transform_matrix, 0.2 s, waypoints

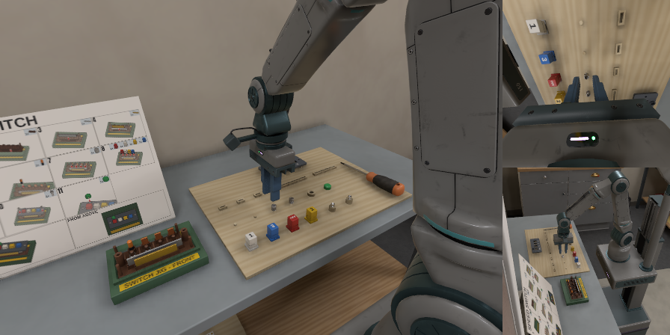R 443 5 915, -1 1 -100, 100 -1 -1, 24. Camera 14 280 1270, 77 -41 -49, -49 -87 -4
matrix: 0.006 1.000 -0.007 0.443 1.000 -0.006 0.008 0.005 0.008 -0.007 -1.000 0.915; gripper: 0.024

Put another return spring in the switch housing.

matrix: 0.006 1.000 -0.005 0.443 1.000 -0.006 0.002 -0.003 0.002 -0.005 -1.000 0.898
